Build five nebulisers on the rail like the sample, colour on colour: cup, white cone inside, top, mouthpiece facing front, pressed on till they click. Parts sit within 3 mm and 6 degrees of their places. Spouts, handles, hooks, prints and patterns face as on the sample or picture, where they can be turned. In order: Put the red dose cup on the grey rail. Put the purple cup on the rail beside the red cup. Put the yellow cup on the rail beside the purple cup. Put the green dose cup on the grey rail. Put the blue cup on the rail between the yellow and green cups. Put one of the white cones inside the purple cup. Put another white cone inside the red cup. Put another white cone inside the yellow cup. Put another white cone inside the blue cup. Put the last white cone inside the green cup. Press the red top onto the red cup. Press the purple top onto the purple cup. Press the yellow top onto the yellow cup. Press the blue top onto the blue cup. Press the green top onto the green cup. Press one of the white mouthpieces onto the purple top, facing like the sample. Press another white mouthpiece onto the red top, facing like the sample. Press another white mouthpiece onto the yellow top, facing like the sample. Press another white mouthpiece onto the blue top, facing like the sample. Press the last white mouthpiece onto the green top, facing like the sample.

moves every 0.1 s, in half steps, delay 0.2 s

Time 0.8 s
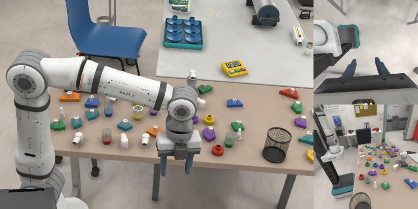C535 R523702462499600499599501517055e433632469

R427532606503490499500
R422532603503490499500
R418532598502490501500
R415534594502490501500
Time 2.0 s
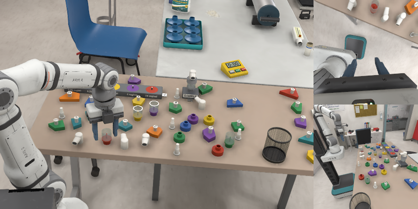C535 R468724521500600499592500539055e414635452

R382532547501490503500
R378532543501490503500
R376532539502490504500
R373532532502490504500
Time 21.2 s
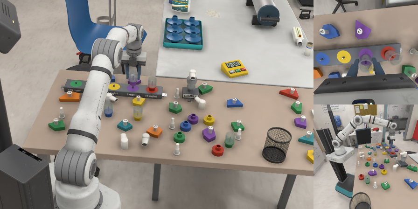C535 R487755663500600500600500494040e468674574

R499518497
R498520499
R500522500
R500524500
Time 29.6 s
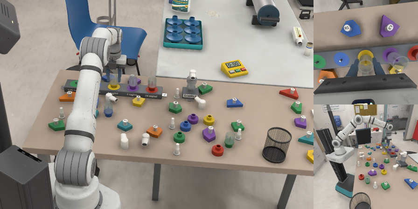C535 R465761664500600501600500494040e457674575

R500536500
R500520500
R500506500497500501510
R500502500497500501509
hold
R501498498500500500500
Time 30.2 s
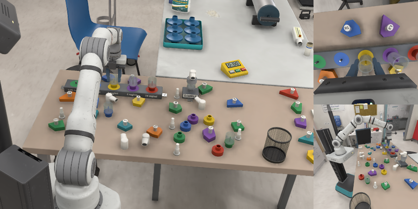C535 R465761664500600500600500494040e457673575

hold
R500498500
hold
hold
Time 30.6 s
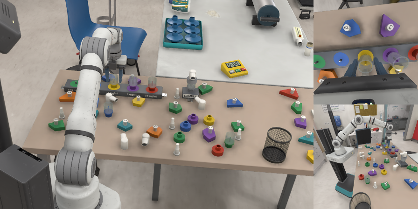C535 R465761664500600500600500494049e457674575

hold
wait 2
R500486500
R501468498
R505450496
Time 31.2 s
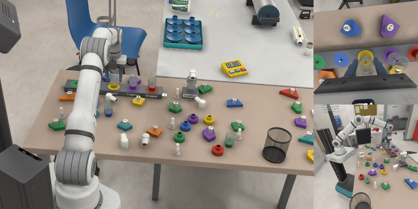C535 R465761664500600500600500494049e457674575

R514440487500500500506
R540450470
R570466451
R593486436
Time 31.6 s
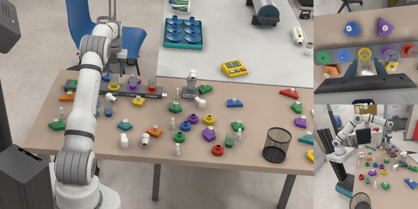C535 R466751663500600500600500494049e458670573

R605498427
R609506424
R609506424
R607508423
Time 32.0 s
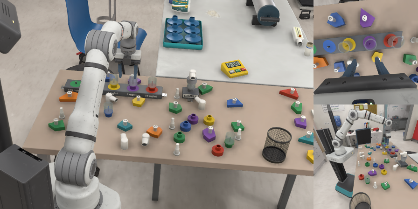C535 R482747652500600500600500494055e465661563

R607508423
R609508424
R609506424
R609506424
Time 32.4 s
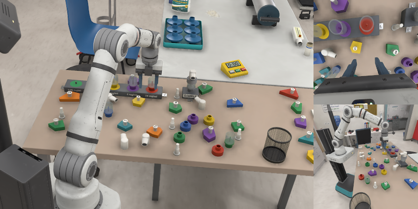C535 R508749633500600500600500494055e475655553

R609506424
R609508424
R609508424
R607506423
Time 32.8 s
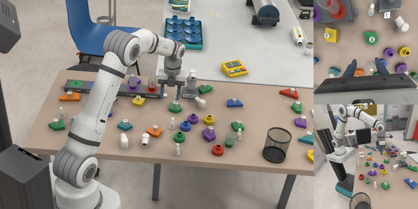C535 R531750616499600500600501494055e484653545

R607506423
R609508424
R609508424
R608508426
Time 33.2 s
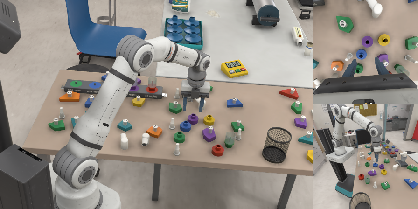C535 R554752599499600500600501494055e494654539

R602508427
R589510438
R571514449
R545516466
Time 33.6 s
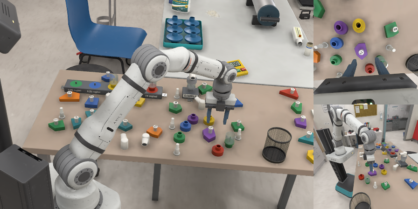C535 R577754583499600500600501494055e507660533

R526514483
R510508494
hold
R498500499
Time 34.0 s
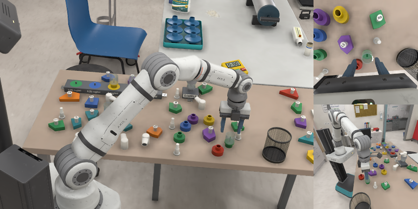C535 R588757575499600500600501494055e513664531

hold
R499502502
R501510503
R502522504
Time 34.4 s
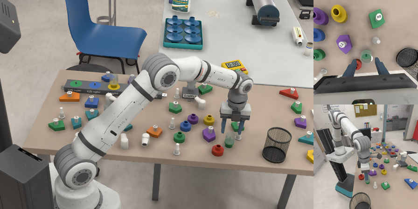C535 R589757574500600500600500494055e514664531

R503536502
R502544501
R500534500
R498520499500500500471
